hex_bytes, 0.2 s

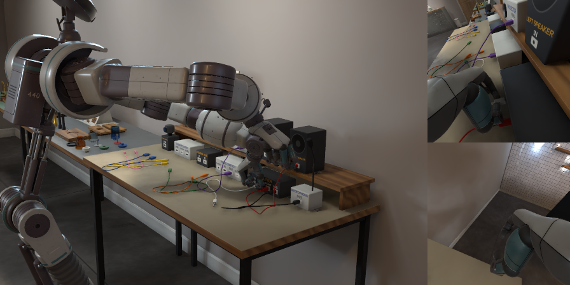R 227 533 1672, 21 97 15, 58 0 -81, 20, tips 24 30 133, 25 86 135, 9 54 93. L 175 752 2087, 31 95 5, 69 -19 -70, 0, tips 21 -43 132, 27 -71 137, 9 -56 79. Base. Camera 1571, 0 26 97, 100 0 0

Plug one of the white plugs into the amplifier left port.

800800800800800800D4B80080080080080080080080080082D7FB802800800800FFF800800800800800800800800800800800800
